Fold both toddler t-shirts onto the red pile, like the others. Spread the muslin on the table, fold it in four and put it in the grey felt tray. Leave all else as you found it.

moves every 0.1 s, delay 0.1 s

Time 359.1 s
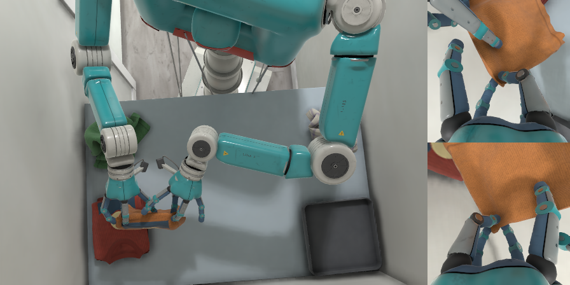C583 R441723227496551414533419451001t500495619i576500622m500510624r475500624e415723334 L472723229464547419474578557000t500508620i576500622m500494623r425500622e562696264

R496498496 L496498496
hold
L500498501
hold
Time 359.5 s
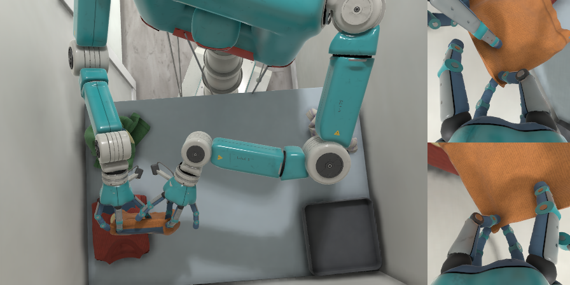C583 R440723225496550413533419452001t500495619i576500622m500510624r475500624e415723333 L470723227464545419473579556000t500508620i576500622m500494623r425500622e561696265

hold
hold
hold
hold
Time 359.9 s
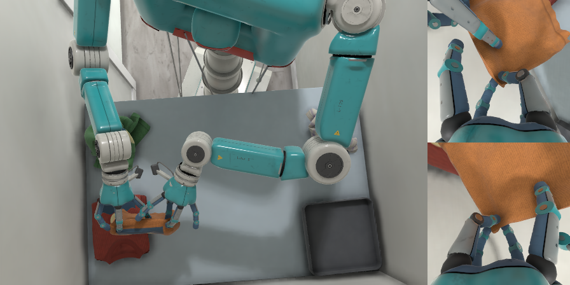C583 R440723225496550413533419452001t500495619i576500622m500510624r475500624e415723333 L470723227464545419473579556000t500508620i576500622m500494623r425500622e561696265

hold
hold
Re506503501
Re517508503
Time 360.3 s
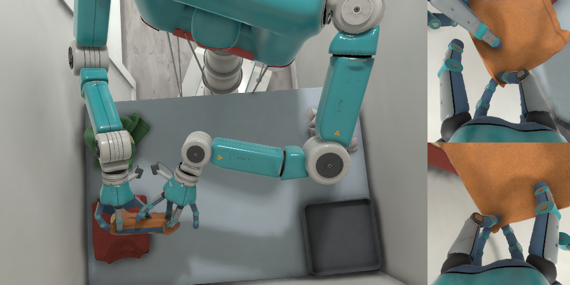C583 R440723225496550413533419452001t500495619i576500622m500510624r475500624e416723334 L470723227464545419473579556000t500508620i576500622m500494623r425500622e561696265

Re525511504
R501498500e528511504
Re523508503
R500499501
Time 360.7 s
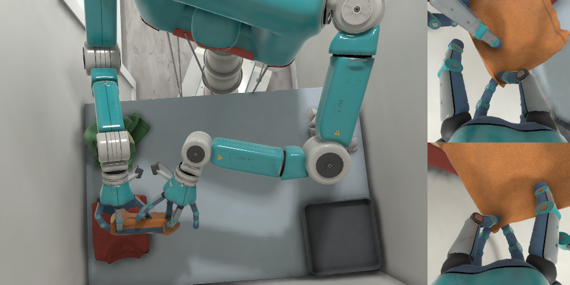C583 R440723224496550413533419452001t500495619i576500622m500510624r475500624e426727335 L470723227464545419473579556000t500508620i576500622m500494623r425500622e561696265

hold
hold
hold
hold
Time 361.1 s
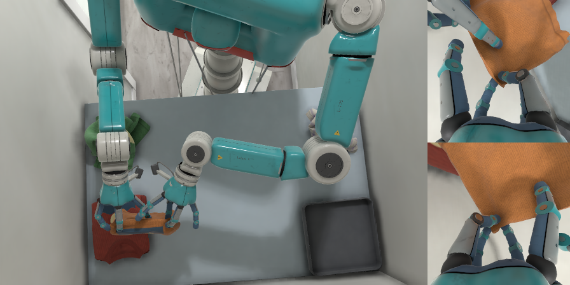C583 R440723225496550413533419452001t500495619i576500622m500510624r475500624e427727335 L470723227464545419473579556000t500508620i576500622m500494623r425500622e561696265

hold
hold
hold
hold
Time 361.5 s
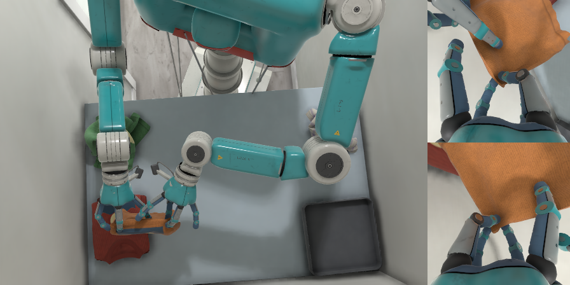C583 R440723225496550413533419452001t500495619i576500622m500510624r475500624e427727335 L470723227464545419473579556000t500508620i576500622m500494623r425500622e561696265

R497498498 L497499499
R494498495499500500500 L493499496499501500500
R489499492 L489498492498500499500
R485499489498500500500 L486499488498500499500
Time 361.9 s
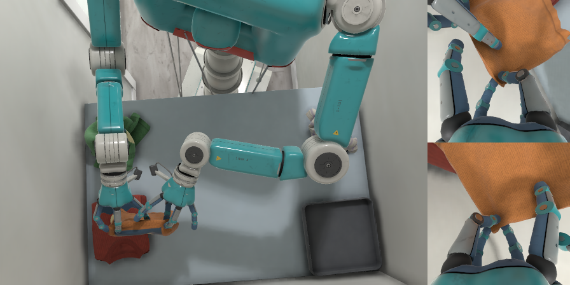C583 R438723223496549413533418452001t500495619i576500622m500510624r475500624e426727334 L468723226463545419474579556000t500508620i576500622m500494623r425500622e560696265

R483499486 L483499486498500500500
R483499484498500500500 L483500484498500500500e482495502
R483499483497500500500 L484500483498500500500e482494502
R484501483 L484500483498500500500e482495503
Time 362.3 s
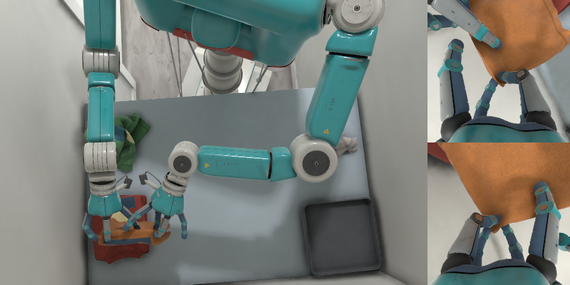C583 R431723216496547412533417455001t500495619i576500622m500510624r475500624e422723331 L460724218464543417474581553000t500508619i576500622m500494623r425500622e551694266

R485501483498500500500 L485501483498500499500
R486501483498500500500 L486501483498501499500
R486501483498500500500 L488501484498501500500
R487501483498501500500 L488501483498500500500
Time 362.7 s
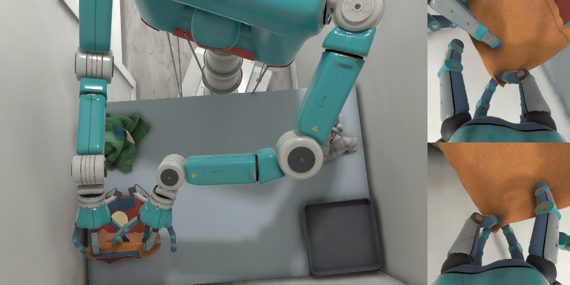C583 R424725208496544410533416457001t500495619i576500622m500510624r475500624e419717326 L454725210464541416475582551000t500508619i576500622m500494623r425500622e543693268

R489502483498501500500 L489502483498500500500
R490503483498500499500 L489503482498500500500
R490505480497500499500 L490505480497500500500m500541452
R490507479497500500500 L491506479497500500500
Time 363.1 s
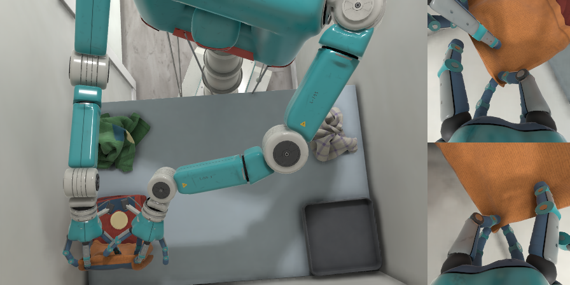C583 R419727200496542409532414460001t500496619i576500622m500510624r475500624e419710320 L449727202464538415475584549000t500507619i576500622m500494623r425500622e534692272

R494510485498500500500 L494510485497500500500
R497514491498500500500 L497514491
R499518498500500500500 L500517497500500500500
R499518503503500500500 L500518502502500500500
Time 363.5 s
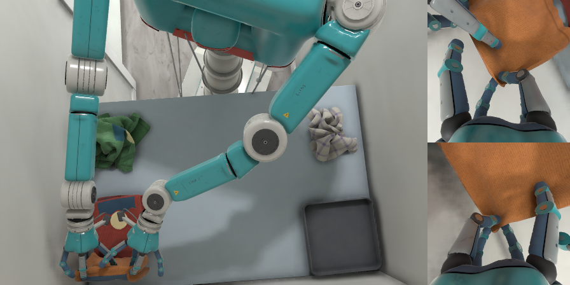C583 R417732193496539408532413462001t500496619i576500622m500510624r475500624e421704315 L446733196464536414475585546000t500507619i576500622m500494623r425500622e524692279

R499517510506500501500 L500517510506500500500
R499514517509500501500 L500514517509500501500
R499513521510500501500 L501513521510500501500
R499511522509500501500 L500513522509500500500e511505495
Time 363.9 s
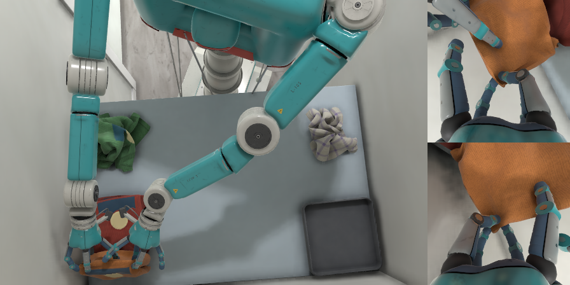C583 R416740197496546411533417455001t500495619i576500622m500510624r475500624e421707317 L446740199464542417474581553000t500507619i576500622m500494623r425500622e524694280

R499512522507500500500 L499512521507500500500e507505498
R499513520505500500500 L498512520505500500500e505507500
R499513519505500500500 L499513520505500500500
R499512519505500500500 L500513519505500500500
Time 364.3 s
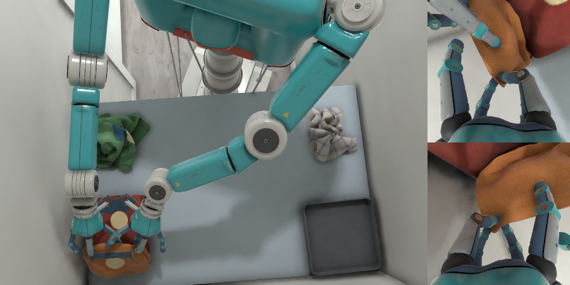C583 R415747207496556417533423446001t500495619i576500622m500510624r475500624e417716325 L445747210463552423474574562000t500508619i576500622m500494623r425500622e529698279

R499511518504500500500 L500512517504499501500
R500511516504500501500 L499510516504500501500
R500507512 L499507513503500500500
R500504508502500500500 L500504508502500500500
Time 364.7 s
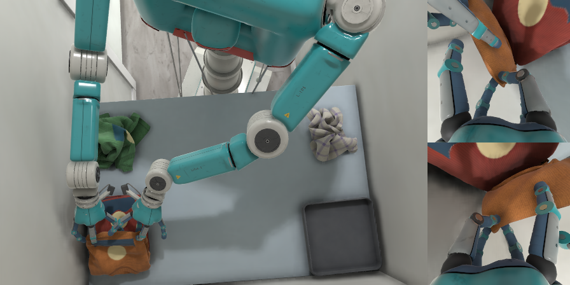C583 R415752214495561421534427441001t500495619i576500622m500510624r475500624e416720329 L445752217463556426474570566000t500508619i576500622m500494623r425500622e530701280

hold
hold
R500499501 L501499501
hold
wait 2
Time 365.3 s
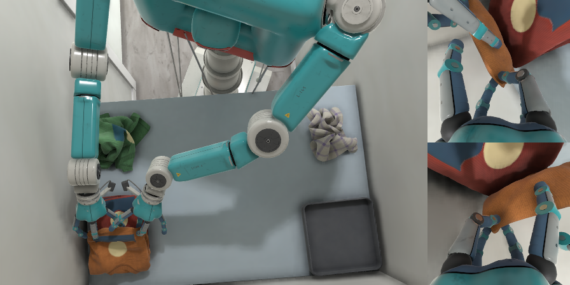C583 R415754215496562422534427440001t500495619i576500622m500510624r475500624e416720330 L445754218463557427473569567000t500508619i576500622m500494623r425500622e530702280

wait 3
R500499503 L500499503
R500500505502500500500 L500500505501500500500
R500502508503500500500 L500502509503500500500
R500503510504500501500 L501503511504500501500
R500505513505500501500 L501505512505500501500
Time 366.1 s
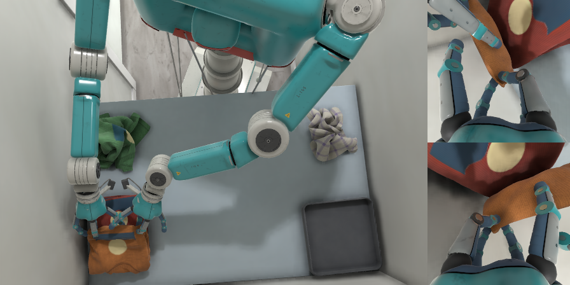C583 R415755218496565424534429438001t500495619i576500622m500510624r475500624e415722331 L445755220463559428473567569000t500508619i576500622m500494623r425500622e531703280

R500506514505500500500 L500505512505500500500
R500506514505500500500 L499506513505499500500
R500506513505500501500 L499506514505499501500
R500507513506501501500 L500507514506500501500
